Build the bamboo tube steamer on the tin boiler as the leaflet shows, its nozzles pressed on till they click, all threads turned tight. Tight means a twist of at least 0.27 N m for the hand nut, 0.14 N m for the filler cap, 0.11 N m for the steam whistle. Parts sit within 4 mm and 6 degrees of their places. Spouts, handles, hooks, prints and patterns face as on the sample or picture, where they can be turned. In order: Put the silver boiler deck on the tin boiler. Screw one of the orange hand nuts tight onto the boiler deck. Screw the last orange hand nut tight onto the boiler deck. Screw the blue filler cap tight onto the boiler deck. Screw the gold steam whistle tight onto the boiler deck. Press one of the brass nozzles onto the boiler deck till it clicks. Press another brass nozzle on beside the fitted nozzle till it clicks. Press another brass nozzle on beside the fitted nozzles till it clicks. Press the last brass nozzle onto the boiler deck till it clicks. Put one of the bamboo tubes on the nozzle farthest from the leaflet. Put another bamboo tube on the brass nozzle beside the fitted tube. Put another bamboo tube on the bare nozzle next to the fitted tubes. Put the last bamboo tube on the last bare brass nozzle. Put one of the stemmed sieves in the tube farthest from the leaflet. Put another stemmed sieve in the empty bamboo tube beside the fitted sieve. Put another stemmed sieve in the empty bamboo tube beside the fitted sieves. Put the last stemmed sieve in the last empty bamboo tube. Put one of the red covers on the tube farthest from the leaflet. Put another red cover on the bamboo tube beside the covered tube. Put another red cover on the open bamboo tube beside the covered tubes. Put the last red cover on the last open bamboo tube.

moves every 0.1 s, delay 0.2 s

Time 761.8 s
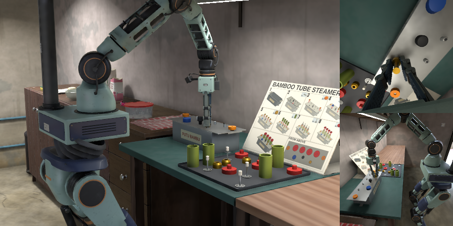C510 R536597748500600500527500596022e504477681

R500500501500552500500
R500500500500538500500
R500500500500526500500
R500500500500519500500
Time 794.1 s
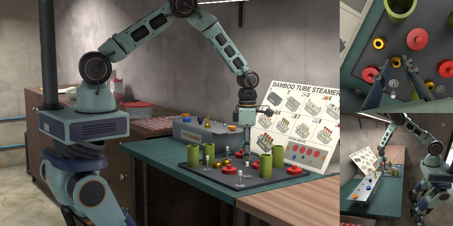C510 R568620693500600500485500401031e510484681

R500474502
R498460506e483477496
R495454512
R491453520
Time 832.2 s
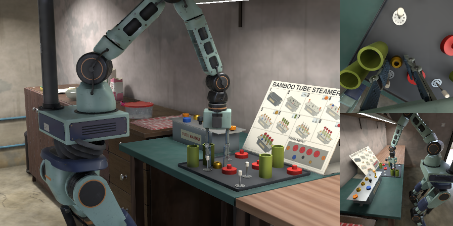C510 R540620678500600500599500489038e501472665

hold
hold
hold
hold
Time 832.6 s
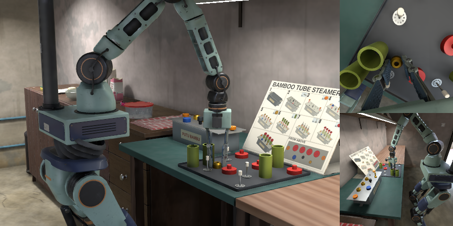C510 R540620678500600500599500489030e501472665

R500488500
R500475500
R500461501
R501455504
R503456514
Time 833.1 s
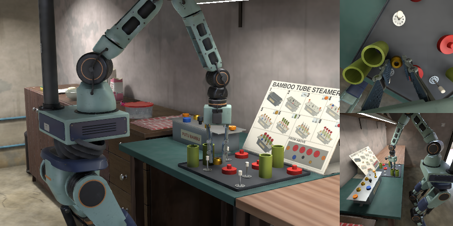C510 R541615678500600500599500489030e498468664

R505463525
R507474537
R510482545
R510490549
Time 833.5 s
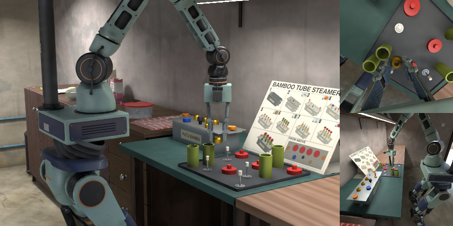C510 R542596684500600500599500489030e487459665

R510495551
R510498550
R510499552
R510499552
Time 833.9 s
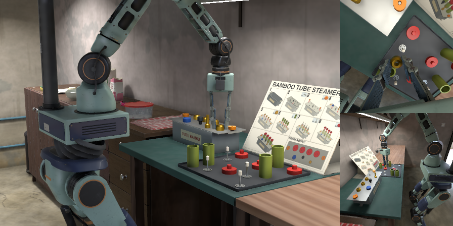C510 R546591705499600500599501489030e488461674

R510499550
R510499550
R510499549
R509499546
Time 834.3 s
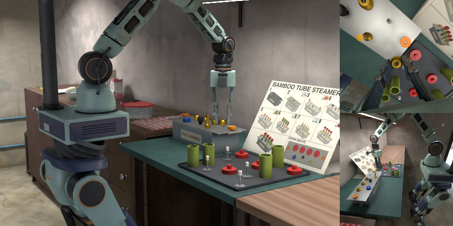C510 R550590728499600500599501489030e494468685

R507501537
R505505525
R503509514
hold
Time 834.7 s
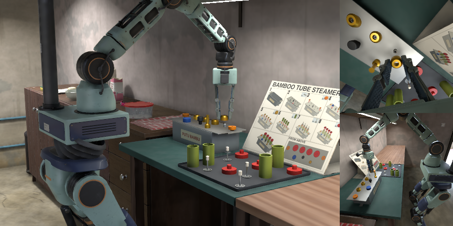C510 R553590748499600500599501489030e498476695

R501502501
R500500500
R500500500
hold
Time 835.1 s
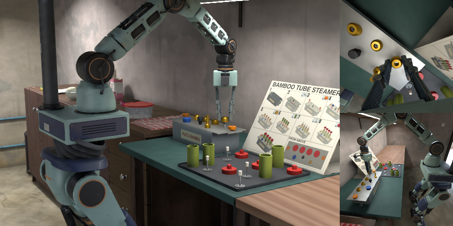C510 R554593751500600500599500489030e499478698

R500502500
R500504500
R500504500
R500504500
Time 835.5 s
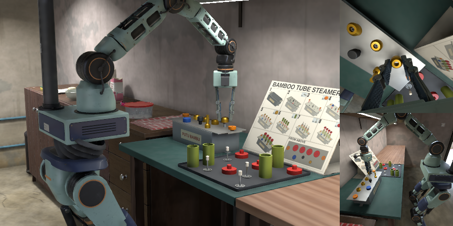C510 R554593751500600500599500489030e500478698

R500504500
R500504500
R500504500
R500504500
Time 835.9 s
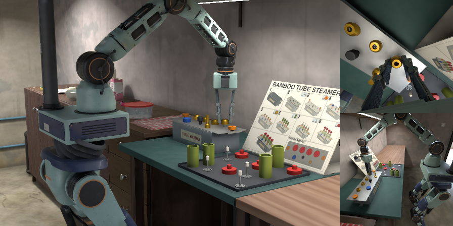C510 R554595752500600500599500489030e500479698

R500505500
R500506500
hold
R500505500
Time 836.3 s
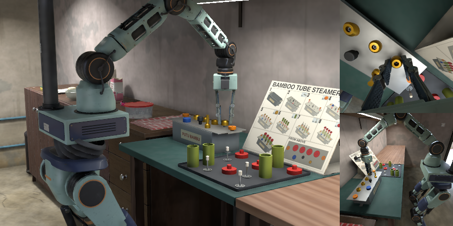C510 R554596752500600500599500489030e501480698

hold
hold
R500500500
hold
hold
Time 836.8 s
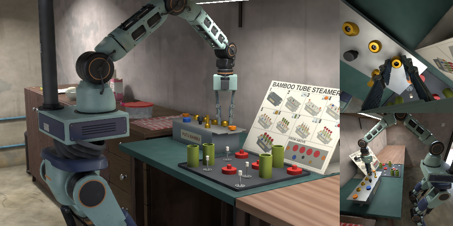C510 R554597751500600500599500489030e501480699

hold
R500500500500500500510
R500500500500500500509
hold
hold
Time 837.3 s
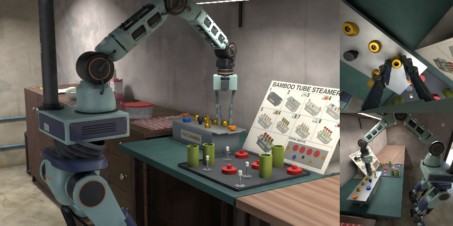C510 R554597751500600500599500489031e501480698

R501498500
R501491500
R500486500
R499489500
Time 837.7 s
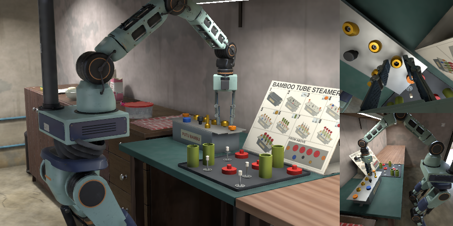C510 R554597751500600500599500489040e501480698

R499494499500500500470
R500499500
hold
hold
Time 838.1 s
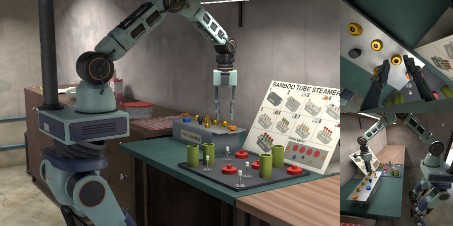C510 R554592751500600500599500489038e499478697

hold
hold
hold
hold
hold
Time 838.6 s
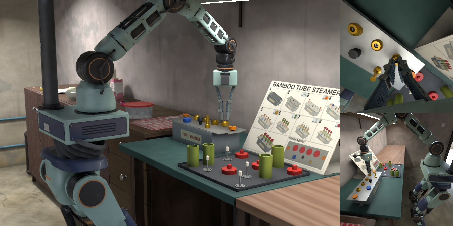C510 R554592751500600500599500489009e499478697

R500502500
R500505500
R500506499
R500505499
R500506500
R500509500
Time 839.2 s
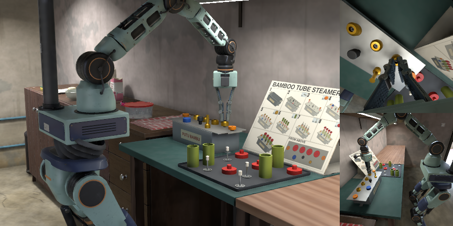C510 R554593751500600500599500489009e500478698

R500511500
R500512500
R500514500
R500516500
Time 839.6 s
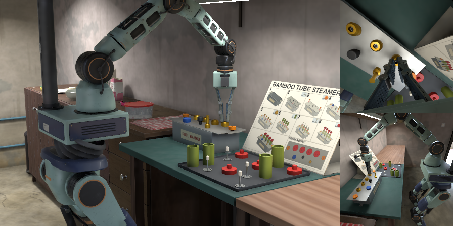C510 R554594751500600501599500489009e500479698

R500516500
R500517500
R500519500
R500521500
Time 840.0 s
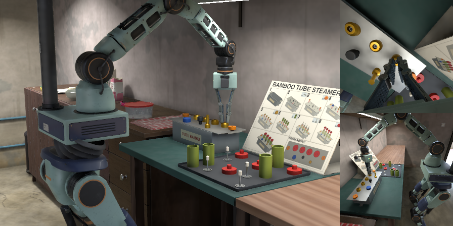C510 R554595751500600501599500489009e500479698

hold
R502503501
R501503501
hold
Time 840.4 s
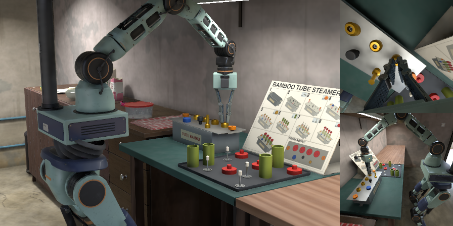C510 R554595751500600501599500489009e500480698

hold
hold
hold
R498491497
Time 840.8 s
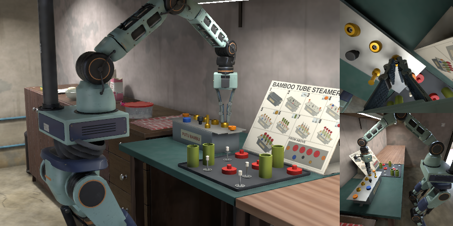C510 R554595752500600500599500489009e500479698

R496480493500501500500
R494475483501504500500
R490480471501508500500
R487489460502513500500
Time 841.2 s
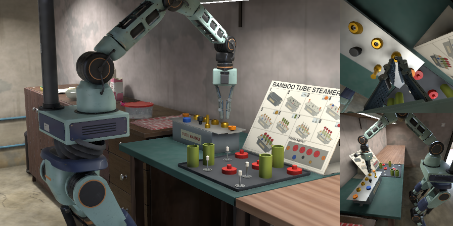C510 R553589750500600501599500488009e498476697

R483498454503517499540
R482504450504519499540
R482506450504519499540
R482508449503520499535
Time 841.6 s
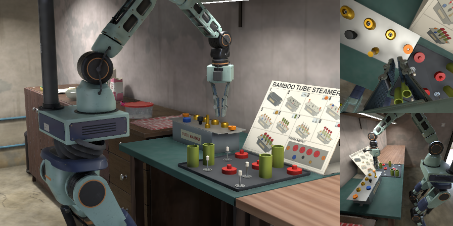C510 R547586731502600505594500467014e490465686

R483507450503520499500
R483507451503520498500
R483508451502518498500
R484511456502514499500
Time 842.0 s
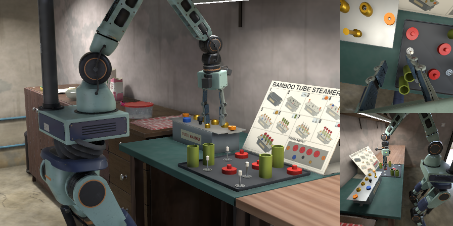C510 R540589709507599510580500440054e481457676

R487515463501509499500
R492517477500505500500
R496516489
R499510497
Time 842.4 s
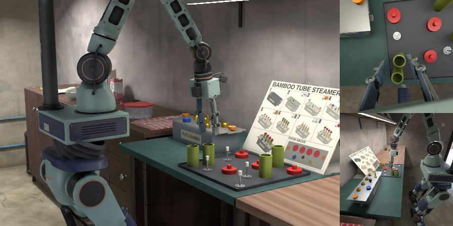C510 R534594691511599511567501426054e475453668

hold
hold
R501507500
R501515500
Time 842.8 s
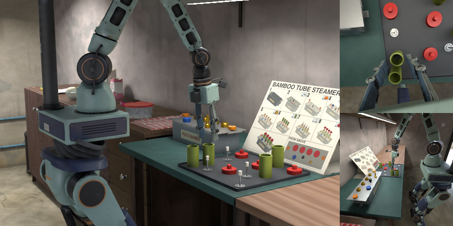C510 R533598689511599510566501425054e478455668

R500519500
R500518500
R499515500
R500511501
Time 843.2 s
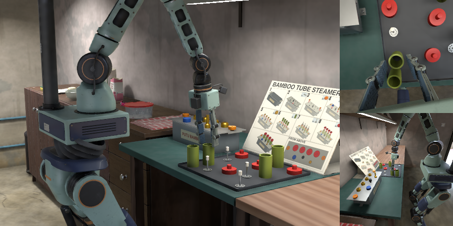C510 R533604689511599510566501425054e483457668

hold
R500501500
hold
R500500500500500500483
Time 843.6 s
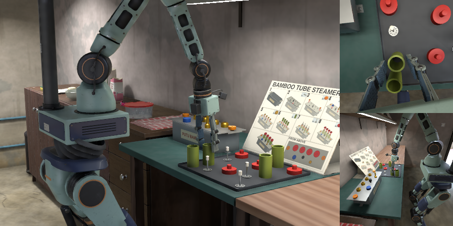C510 R533608690511599510566501425054e487460669

hold
hold
hold
hold
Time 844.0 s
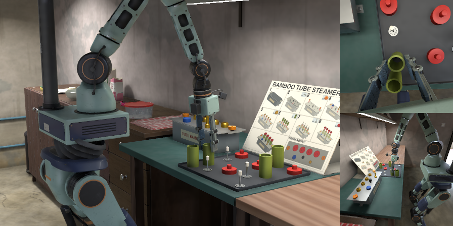C510 R533608690511599510566501425041e487460669

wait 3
R500487500
R500472501
R499458506
R499451513
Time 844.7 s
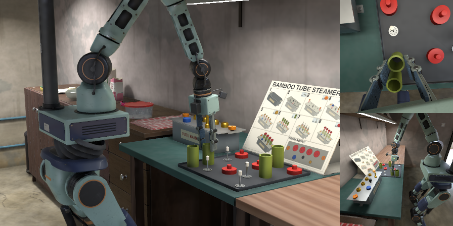C510 R533606690511599510566501425041e485459668

R499451522
R499454531500500500500
R498463539
R498469546
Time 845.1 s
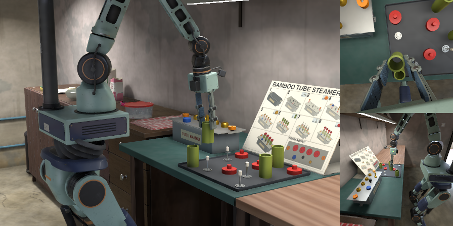C510 R533585695511599510566500425041e469450669

R498478550
R498484553
R498489555
R498493555
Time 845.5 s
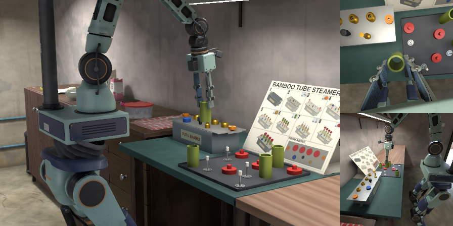C510 R532571715511599510566500425041e462449674

R497497555
R497500556
R498502556
R498504556
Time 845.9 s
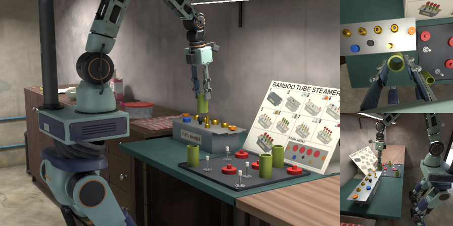C510 R530568739511599510566500425041e467451682

R497505555
R497506555
R498506555
R498507554
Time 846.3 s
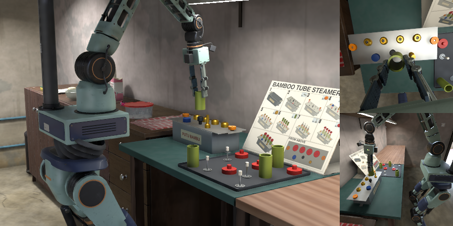C510 R529569764511599510566500425041e474458695

R497511550
R498514541
R499516527
R500516512
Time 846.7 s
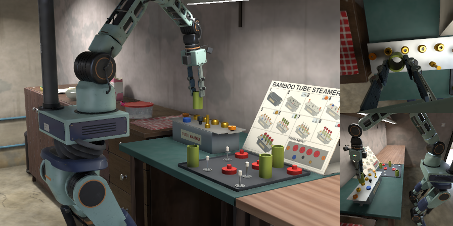C510 R527573787511599509566500425041e479469710

R500510503
hold
hold
hold
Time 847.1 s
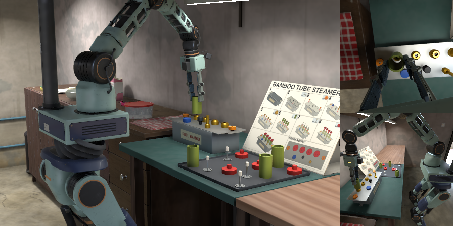C510 R527579795511599510566500425041e481474716

R500505500
R500509500
R500512500
R501511499
R501510500
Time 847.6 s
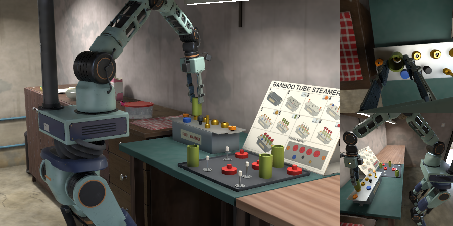C510 R527581795511599510566501425041e481475717

R500508500
R500505500
R500502500
hold
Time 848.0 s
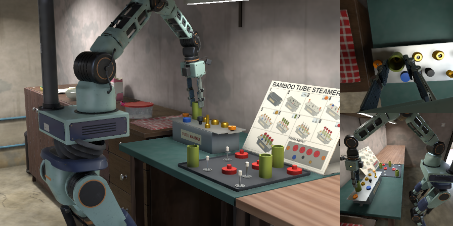C510 R527586795511599510566500425041e482477718

hold
R500500500500500500512
hold
hold
R500500500
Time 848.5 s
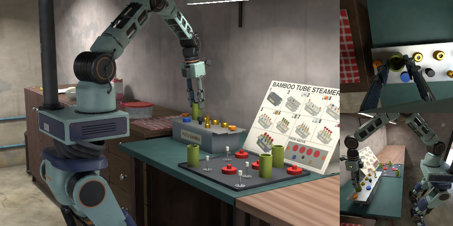C510 R527586795511599510566501425042e482477718

hold
hold
R500487500
R500474499
R499468492
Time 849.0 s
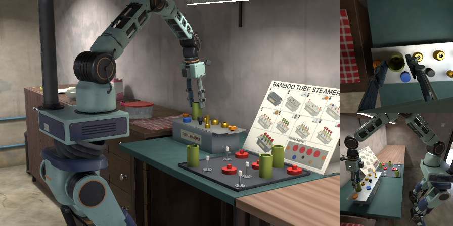C510 R527586795511599510566501425053e482477718

R498472482
R497481467
R496493454
R496503447
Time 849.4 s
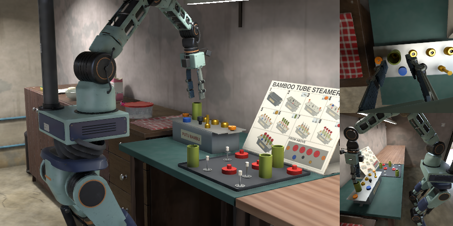C510 R527574791511599511566501425053e479470712

R495509446
R495511445
R495511445
R496511446
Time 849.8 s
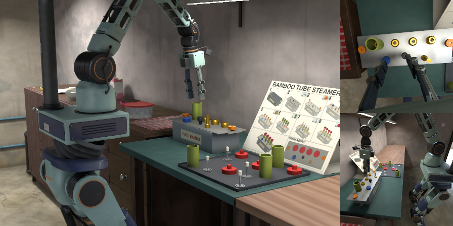C510 R525574769511599511566501425053e474460699

R496512445
R495511445
R495511446
R495511446
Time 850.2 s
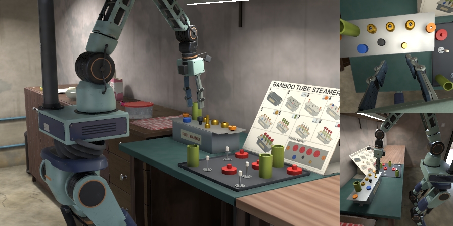C510 R523579745511599511566501425053e469453687

R496511446
R496511446
R495511446
R495511446
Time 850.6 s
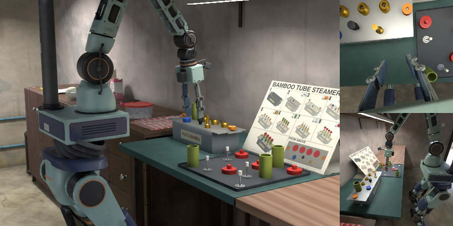C510 R522584721511599511566501425053e465450677

R495512447
R496515451
R497518459e512503484
R498519474e516505489
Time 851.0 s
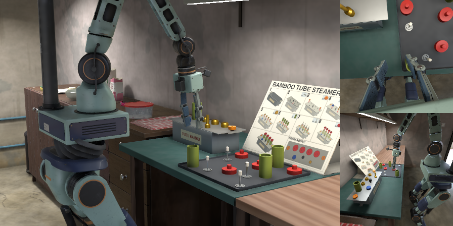C510 R520589697511599511566501425053e463449669

R498517487e516506495
R499510496e510504500
Re503501501
hold
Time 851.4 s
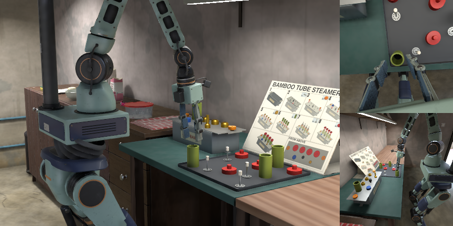C510 R519597684511599511566501425053e470451664

hold
R500507500
R500514500
R500518501
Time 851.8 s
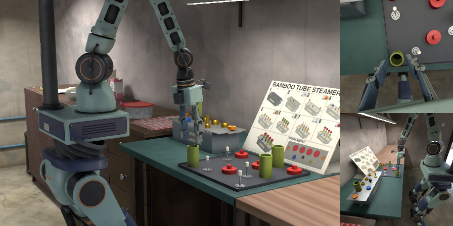C510 R519598684511599511566501425053e470451664

R500518500
R500515500
R500510500
R500505500
